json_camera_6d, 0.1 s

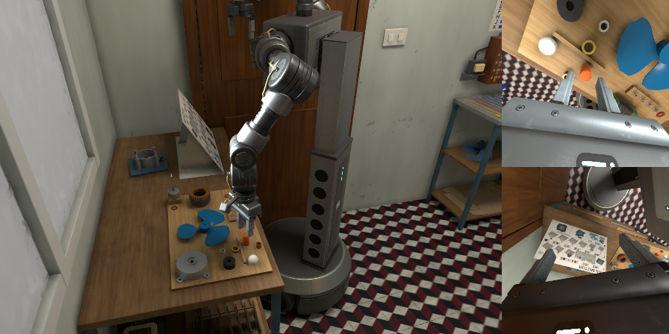R -40 -558 1520, 3 86 52, 70 35 -62, 110. L -17 197 1154, 1 85 52, -59 -41 69, 38. Base. Camera 842, -2 -86 -52
{"right": {"position": [-0.040, -0.558, 1.520], "rotation": [0.711, -0.379, 0.592, 0.702, 0.351, -0.619], "gripper": 0.110}, "left": {"position": [-0.017, 0.197, 1.154], "rotation": [-0.808, 0.317, -0.496, -0.589, -0.414, 0.694], "gripper": 0.038}, "base": [0.000, 0.000, 0.000]}

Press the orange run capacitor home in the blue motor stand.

{"right": {"position": [-0.039, -0.558, 1.520], "rotation": [0.711, -0.379, 0.592, 0.703, 0.351, -0.619], "gripper": 0.110}, "left": {"position": [-0.017, 0.196, 1.154], "rotation": [-0.808, 0.317, -0.497, -0.589, -0.413, 0.695], "gripper": 0.038}, "base": [0.000, 0.000, 0.000]}
